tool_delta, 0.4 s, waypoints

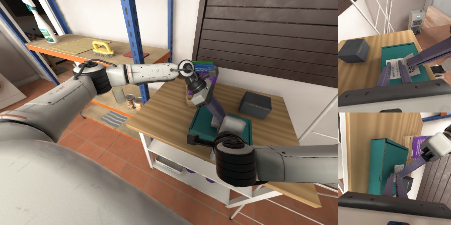R 204 361 269, 34 59 73, 25 -81 54, 8. L 232 365 327, 68 66 -31, -42 0 -91, 27. Base. Camera 453, 0 72 70, 100 0 0

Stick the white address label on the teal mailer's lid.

R500499477500500500501 L496500502500499500500
